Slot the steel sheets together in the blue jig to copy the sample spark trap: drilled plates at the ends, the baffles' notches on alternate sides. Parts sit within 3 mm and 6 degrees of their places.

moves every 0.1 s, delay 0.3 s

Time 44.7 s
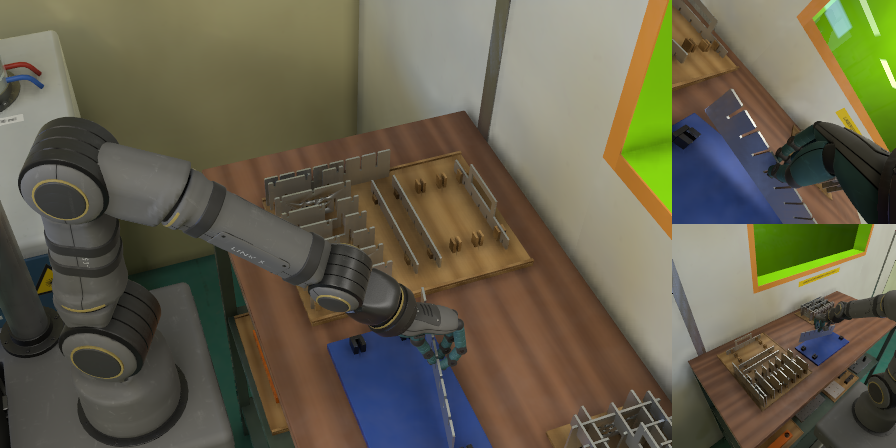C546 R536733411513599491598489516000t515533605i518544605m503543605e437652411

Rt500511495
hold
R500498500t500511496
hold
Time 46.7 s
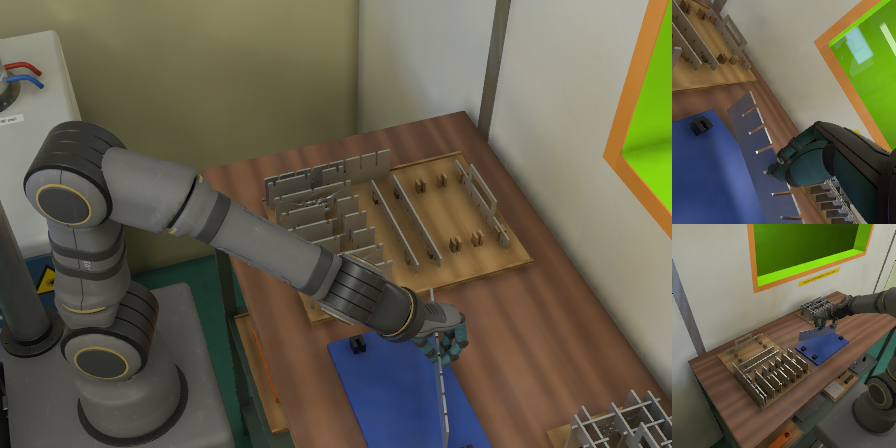C546 R537731410512599492590492543000t516534605i517546606m503541604e439652410

R501500499499488500500
R501499499499490500500
R501499500499492501500
R500499500499494501500
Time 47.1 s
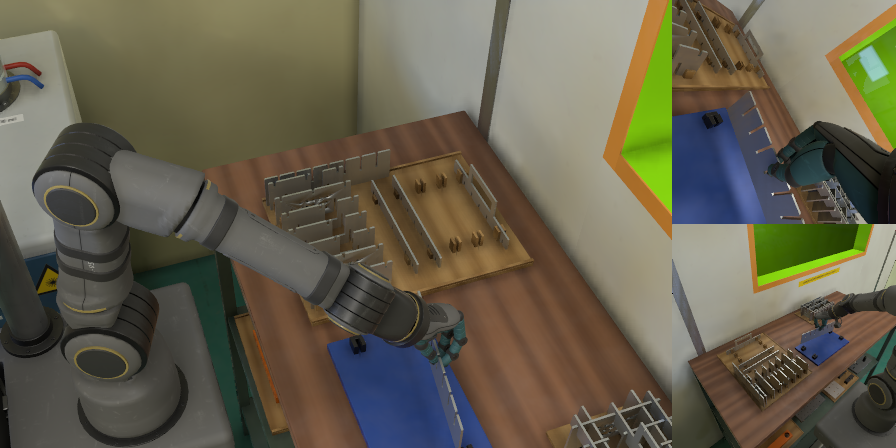C546 R537732410513599491583494555000t516534605i517546606m503541604e441652409

hold
hold
hold
hold
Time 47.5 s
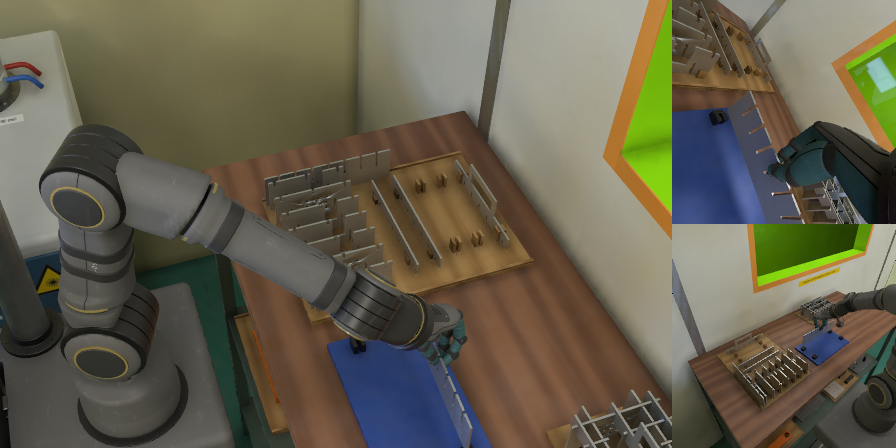C546 R537731410513599492578495562000t516534605i517546606m503541604e443652409

R501500500
R501500500500499500500
R500501500500498500500
R500502500499498501500
R500502499499497501500
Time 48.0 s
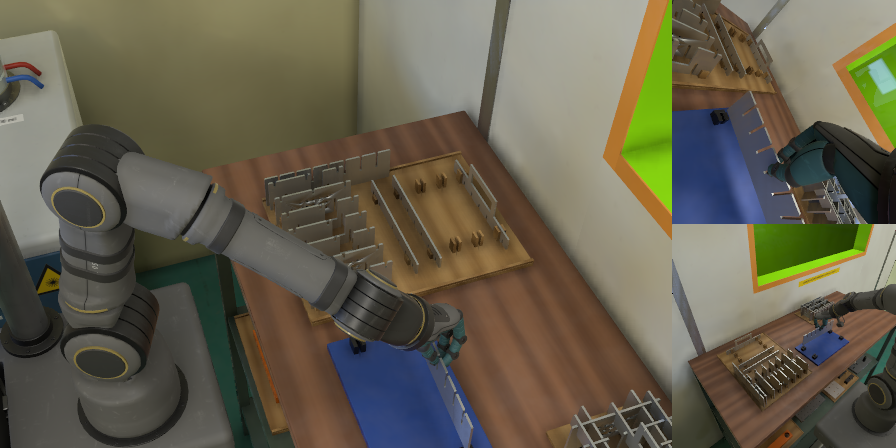C546 R537732410513599492578495563000t516534605i517546606m503541604e443652409

R500502500
R500502500500497501500
hold
Rt501511496m501495497
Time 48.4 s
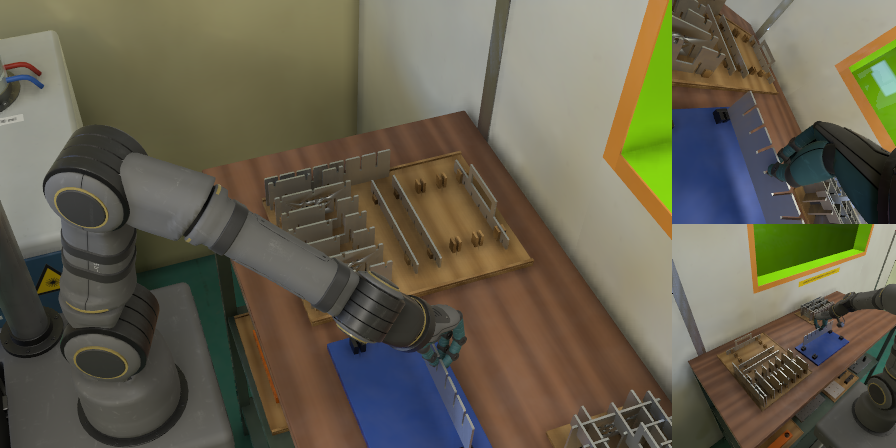C546 R537732410513599491576496564000t516534605i517546606m503541604e444652409

hold
hold
R501500499499500500500
hold
